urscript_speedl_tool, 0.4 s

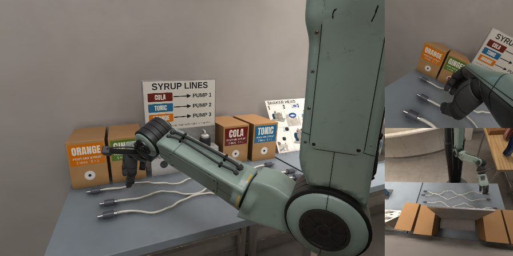R -202 321 617, -29 94 19, -26 -27 93, 32, tips 19 31 148, 31 82 150, 8 82 150, -13 48 80. Base. Camera 438, 0 26 97, 100 1 0

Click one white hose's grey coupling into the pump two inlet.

speedl(in_tool([-0.003, 0.001, -0.001, 0.00, 0.00, 0.00]), a=5)
rq_move(183)
set_thumb([0.000, 0.000, 0.000])
set_index([0.000, 0.000, 0.000])
set_middle([0.000, 0.000, 0.000])
set_ring([0.000, 0.000, 0.000])
set_base([0.021, 0.001, 0.166])
